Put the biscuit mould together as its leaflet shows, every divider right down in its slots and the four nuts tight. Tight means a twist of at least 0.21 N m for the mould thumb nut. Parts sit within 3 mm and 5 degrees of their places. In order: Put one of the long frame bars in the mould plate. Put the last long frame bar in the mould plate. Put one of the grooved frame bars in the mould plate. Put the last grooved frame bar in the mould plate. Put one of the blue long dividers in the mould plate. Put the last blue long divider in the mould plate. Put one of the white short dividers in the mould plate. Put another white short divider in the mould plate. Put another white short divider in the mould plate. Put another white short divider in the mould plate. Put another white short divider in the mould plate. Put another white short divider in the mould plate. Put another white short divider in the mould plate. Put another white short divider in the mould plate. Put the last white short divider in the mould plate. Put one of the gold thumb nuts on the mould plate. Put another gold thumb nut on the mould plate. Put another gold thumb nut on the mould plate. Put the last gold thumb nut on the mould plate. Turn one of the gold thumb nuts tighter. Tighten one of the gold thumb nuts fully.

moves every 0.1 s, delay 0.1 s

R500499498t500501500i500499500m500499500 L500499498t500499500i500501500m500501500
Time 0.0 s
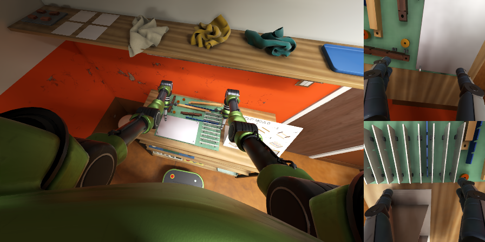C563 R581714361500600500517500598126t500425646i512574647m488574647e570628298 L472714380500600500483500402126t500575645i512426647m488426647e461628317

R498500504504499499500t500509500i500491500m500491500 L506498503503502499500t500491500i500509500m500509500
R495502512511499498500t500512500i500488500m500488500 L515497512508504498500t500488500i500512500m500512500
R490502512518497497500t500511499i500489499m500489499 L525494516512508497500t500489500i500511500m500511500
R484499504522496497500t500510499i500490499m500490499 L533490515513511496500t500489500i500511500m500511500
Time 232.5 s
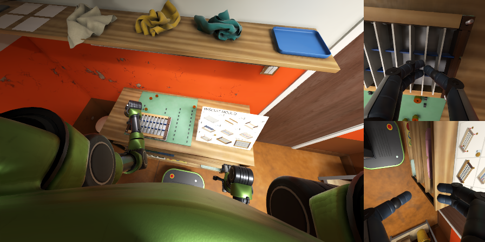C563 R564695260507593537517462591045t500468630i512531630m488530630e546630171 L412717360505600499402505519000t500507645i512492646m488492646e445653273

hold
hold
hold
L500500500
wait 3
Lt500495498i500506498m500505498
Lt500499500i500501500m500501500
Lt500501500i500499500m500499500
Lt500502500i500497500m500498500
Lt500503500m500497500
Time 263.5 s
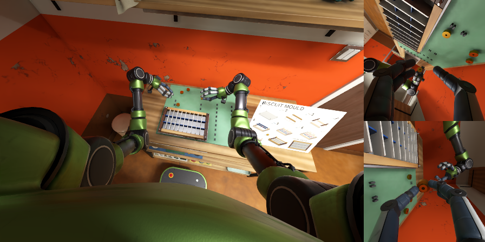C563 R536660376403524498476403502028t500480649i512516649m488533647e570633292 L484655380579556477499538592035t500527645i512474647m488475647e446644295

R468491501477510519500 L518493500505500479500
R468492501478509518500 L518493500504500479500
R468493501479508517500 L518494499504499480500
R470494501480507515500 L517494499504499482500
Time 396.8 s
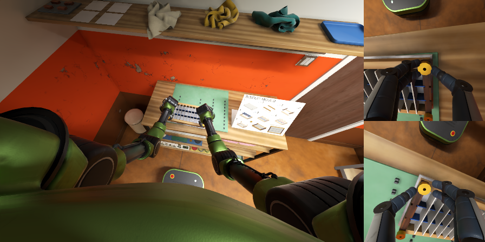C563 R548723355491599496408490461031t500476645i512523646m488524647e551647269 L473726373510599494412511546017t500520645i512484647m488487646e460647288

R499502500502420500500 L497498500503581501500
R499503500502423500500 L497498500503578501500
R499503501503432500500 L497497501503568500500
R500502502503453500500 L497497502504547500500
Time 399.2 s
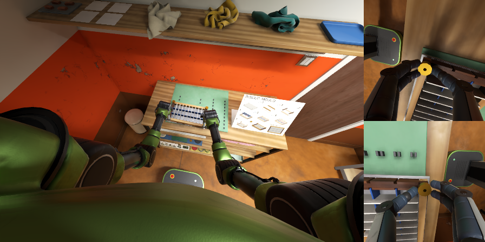C563 R547725357499600491490491401024t500479645i512520646m488519647e555651259 L473726373500600490500510600021t500523645i512484647m488486646e455651278

R502499498500572500500t500499500i500496500m500495500 L498493500501427501500t500504500i500493500m500495500
R502500498500578499500i500496500m500495500 L499495500501422501500t500503500i500493500m500493499
R503500498500581499500i500496500m500495500 L499496501501419502500t500499500
R502500498500582499500i500496501m500499500 L499497500501418502500i500498500m500496500
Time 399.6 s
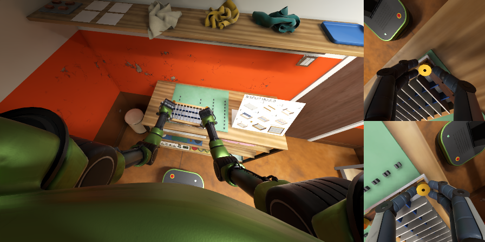C563 R548725356493599493430490429022t500476646i512516646m488514647e554649264 L473724372507599492437511577030t500526645i512478647m488480646e458650281

R502499499501582499500i500496500 L499497500501418502500
R502498499500582498500t500501500i500495500 L499498499500418502500m500500501
R501498498499582499500t500504499i500497499m500494498 L499498498500418501500
R501498498499582499500t500510497i500494497m500489496 L499498498499419501500
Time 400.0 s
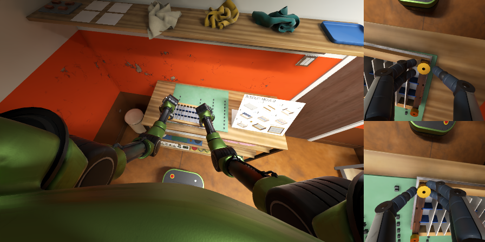C563 R548725356490599501401490507020t500477646i512512647m488516648e551645274 L472724373510599500401510502031t500524645i512476647m488476646e461646291

R501498498499581500500t500515494i500490495m500484494 L500498498499419501500
R501498498499581500500t500515495i500488495 L501498498498419500500
R500498498499581500500m500483493 L502498497498419500500
R500497497499582501500t500513495 L501498497499419500500
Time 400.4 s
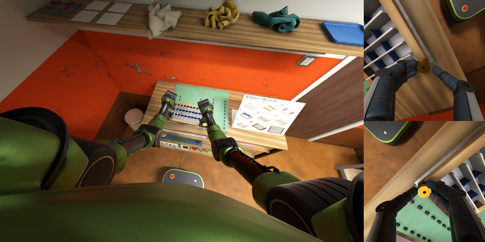C563 R548726355495599508440490580017t500480645i512512646m488516648e551640283 L473724372506599508433510426031t500524645i512476647m488476647e462641300

R500497497499582501500 L502498497499419500500
R500498497499582502500 L502498497499418499500
R500498497499582502500 L502498498499418499500
R499498497500582502500 L502498498499418499500
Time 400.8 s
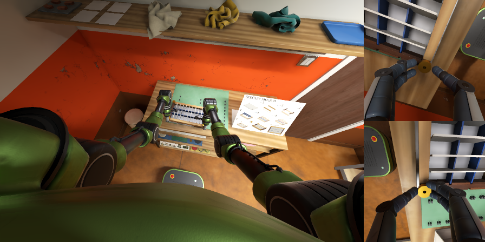C563 R547725355503599510521490597017t500480645i512512647m488516648e555638285 L473724372498599510512510401031t500524645i512476647m488476647e458640302

R499498497500583502500 L502498498500418499500
R499498497500583502500 L502498498500418499500
R499498497500583502500 L502498499501418498500
R499498498501582502500 L501498499501418498500
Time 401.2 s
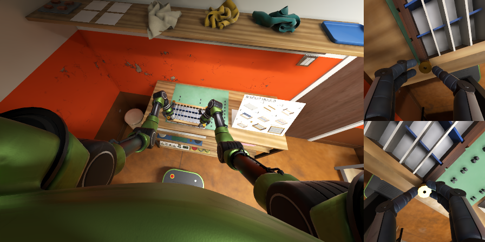C563 R547726356509599506582489557017t500480645i512512647m488515648e558643278 L473724372492599506577510436031t500524645i512476647m488476647e454644295

R499498498501582502500 L501498500501418499500
R499498499502582502500 L500499500501418499500
R499498499502583502500 L500500501502419499500
R499498500503580501500 L500502501502421499500
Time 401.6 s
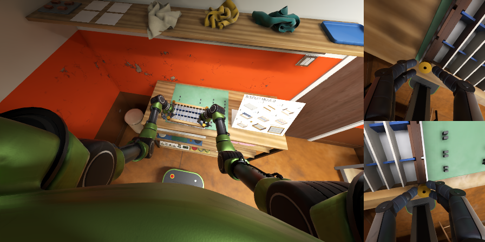C563 R548726356510599495593489465017t500479645i512512647m488514647e558648267 L473724372490599496596510528031t500524645i512476647m488476647e453649285

R498498500503577501500m500486494 L500504501502424500500
R498497501503564501500 L500504501503436500500
R498497502503543501500 L500502502503458500500
L500501501503478500500
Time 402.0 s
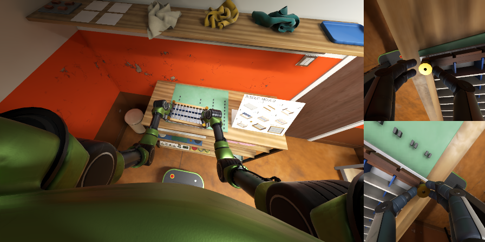C563 R548726356504599490538489408017t500478645i512511646m488514647e557651260 L472725373496599490546511588031t500524645i512476647m488476647e454651278

hold
R497497502502503500500
hold
hold
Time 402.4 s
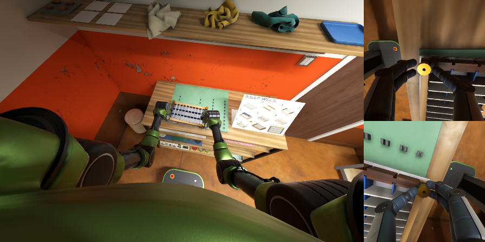C563 R548726356502600490520490402017t500479645i512511646m488514647e556651259 L473725374498600492528508596031t500524645i512476647m488476647e454651277

hold
R497497501501497500500t500508498i500494497m500492497 L499499499500503500500t500496501i500506500m500506500
R497496501501491500500t500501500i500499500m500499500 L499499499500509500500
R497495500501474500500t500499500i500501500m500501500 L499499499499526500500t500495500i500506500m500506500
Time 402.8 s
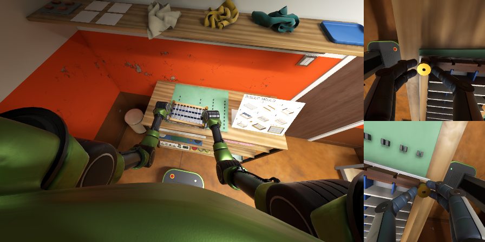C563 R548726356502600491520490403018t500478645i512512647m488515647e556651259 L472725373497600492529508595027t500523646i512479647m488479647e454651277

R496493500501455501500t500497500i500502500m500502500 L500499498499545500500t500494500i500506500m500506500
R497492499501438501500t500496499i500503499m500504499 L501500498500562500500t500498500i500506500m500501500
R497493500501427501500t500495500i500507499m500508499 L501500498500572500500t500499499i500506499
R498495500501422501500t500497501i500510499 L502500497500578499500i500506500m500500499
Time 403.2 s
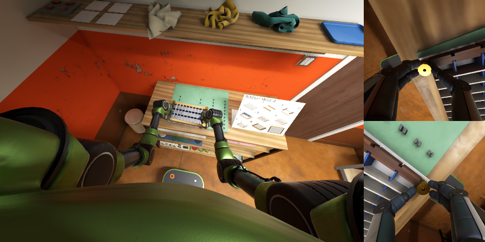C563 R547724355506599492561490421025t500475644i512516647m488518647e557651260 L473725373493600493568510573020t500521647i512486647m488483647e453651279

R498497500501420502500t500500501i500508500 L502500497500580499500t500495498i500502499m500503499
R498498499500419502500t500503500i500504500 L502499497500582498500t500488497i500505498m500507498
R499498499500418502500t500503500 L501499497499582498500t500482494i500509496m500511496
R500497498500418501500 L500499496499582499500t500481493i500512495m500512496
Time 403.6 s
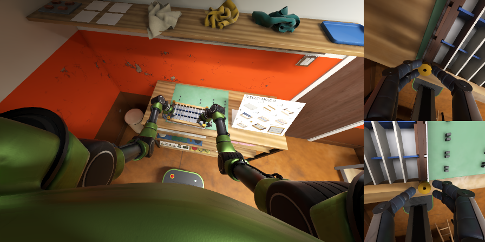C563 R547724355510599500599490493032t500474645i512524646m488523647e558648268 L473726373490599501599510498018t500521646i512487647m488484647e453648287

R500498497499418501500 L499499496499581499500
R500498497499419500500 L499499496499581500500
R500498497498419500500 L498499496499581500500t500483494
R500498497499419500500 L497499496498582501500
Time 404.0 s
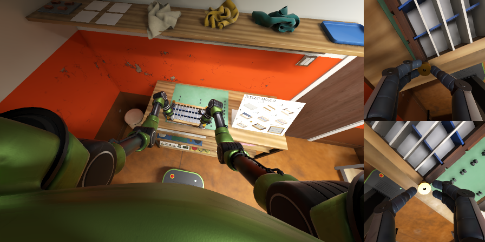C563 R547724355507599508570490571031t500476645i512524646m488524647e557643279 L473726373494599509563510423017t500519645i512487647m488484647e454642298

R501498497498419500500 L497499496498582501500
R501498498499419499500 L497499497499582501500
R501498498499419499500 L496498498499581501500t500484494i500513494m500513495
R501498499499418499500 L496498498500581502500
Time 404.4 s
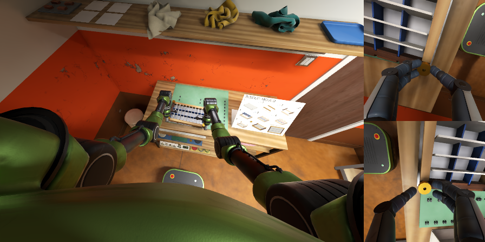C563 R547724355499599510492490599031t500476645i512524646m488524647e554639284 L473726372503599510483510402017t500519645i512486647m488484647e458639304

R501498499499418499500 L496499499500581502500
R501499499499418498500 L497499500500582502500
R501499499500418498500 L497499500500582502500
R501499500500418498500 L497498501501582502500
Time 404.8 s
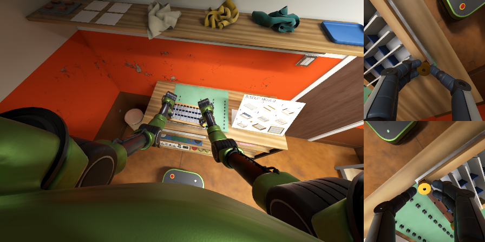C563 R547724355492599506427490567031t500476645i512524646m488524647e551641281 L472726372509599506421510440017t500518645i512486647m488483647e461641300

R501499500501418499500 L498498501501582502500
R500499500501419499500 L498498501501582501500
R500499500501419499500 L499498501502582501500t500486495i500514494m500515494
R499499500501419499500 L499498501502582501500
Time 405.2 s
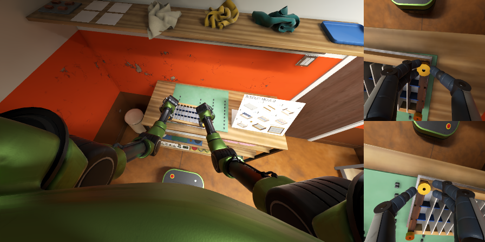C563 R548724356490599497403490477031t500476645i512524646m488524647e551646271 L472726373509599496405510531017t500518645i512486647m488483647e461646290

R499500500501418499500 L500499501502582500500
R499502500502421500500 L500498501502580500500
R499504500502424500500 L500498500503577500500
R500504501503437501500 L500498501503565499500
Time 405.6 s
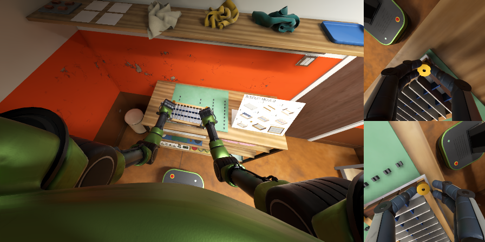C563 R547724355496599490453489412031t500476645i512524646m488524647e554650262 L472726373503599489461511591017t500519646i512487646m488484646e457650281

R500502502503458501500 L500498501503543499500t500484494i500512496
hold
R500500500502491500500
hold
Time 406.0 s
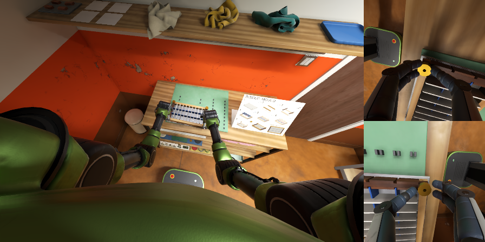C563 R547725356500600491497491400031t500476645i512524646m488524647e555651259 L472726373499600490507510599017t500520646i512487647m488484646e455651278

hold
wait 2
L500499499500500500500
hold
hold
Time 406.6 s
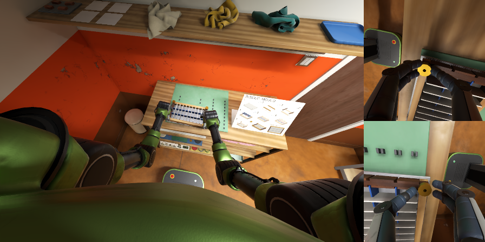C563 R547725356500600492499492400031t500476645i512524646m488524647e556651259 L472726373499600491508510599017t500520646i512487647m488484646e455651277

hold
R500499499500503500500t500505500i500495500m500495500 L500498500501497499500t500489497i500508497m500509497
R500499499500509500500 L500497500501491499500t500498499i500502499m500502499
R500499498499526500500t500505500m500495500 L499496500501473499500t500501500i500499500m500499500
R501499498499545500500t500499500i500495500m500495500 L499494500501455499500t500502500i500498500m500498500
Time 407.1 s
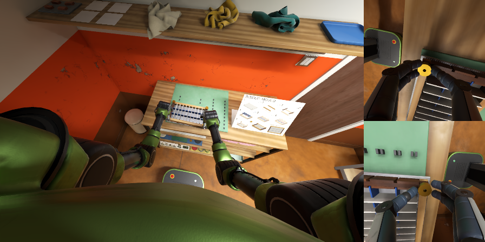C563 R547725356500600492496492400025t500479645i512521646m488520647e556651259 L472726373499600490506510599018t500520646i512487647m488484647e455651277

R501499498500561500500t500499500i500495500m500495500 L499493500501438499500t500503500i500496500m500497500
R502499498500572500500i500495500m500495500 L499494500501428500500t500504500i500493500m500495500
R502499499501578499500i500495500m500495500 L499495500501422501500t500504499i500491500m500495500
R502499499501581499500i500500501m500495500 L499497500501419501500t500501499
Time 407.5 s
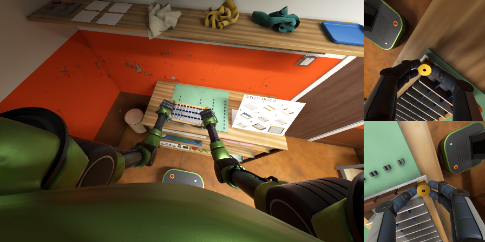C563 R548725356495599492446490416022t500477646i512516647m488515647e554650262 L472725373505599491454510588026t500524646i512483647m488480647e457650280

R502499499501582499500t500505499i500498499m500497499 L499497500501418501500t500499500i500496500
R501499499501582499500t500511496i500494497m500492496 L499498499500418501500
R501498499500582499500t500515494i500490495m500487494 L499498499500418501500t500499500
R501498498499581499500t500515495i500490496m500485494 L500498498499419501500
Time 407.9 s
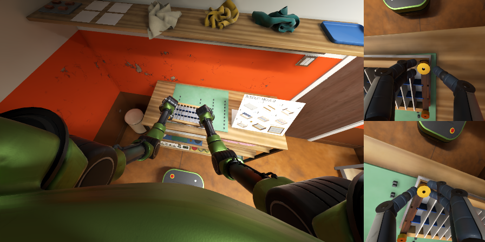C563 R548726355490599499402490486019t500478645i512514646m488516647e551647271 L472724373510599498403510523032t500525646i512477647m488477647e460647288

R501498498499581499500m500485494 L500498497499419501500
R501497498499581500500 L501498497498419500500
R500497498499582500500m500484494 L501498497498418500500
R500498497499582501500t500513495 L502498497498418500500
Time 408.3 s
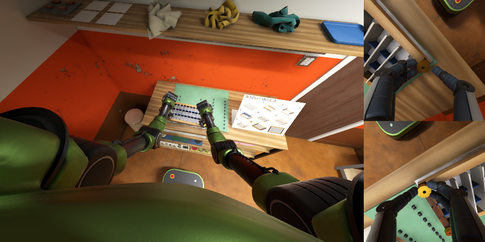C563 R547726355492600506418490557017t500480645i512513646m488516647e551641281 L472724373508599506413510451031t500525645i512476647m488477647e462642298

R500498497499582501500 L502498497499418500500
R500498497499582501500 L502498497499419499500
R500498497499582502500 L502498497499419499500
R499498497499582502500 L502498497499419499500
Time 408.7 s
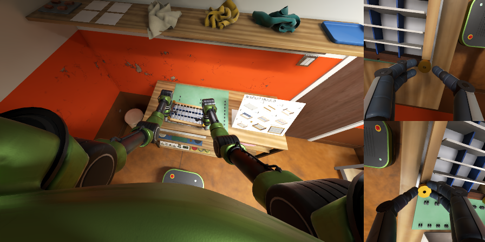C563 R547726355501599510500490599017t500480645i512513646m488516647e554638285 L473724372500599510491510401031t500525645i512476647m488477647e459639302

R499498497500582502500 L502498498499418499500
R499498498500583502500 L502498498500418499500
R499498498500583502500 L502498499500418498500
R499498498501583502500t500512496m500483493 L502498499501418498500
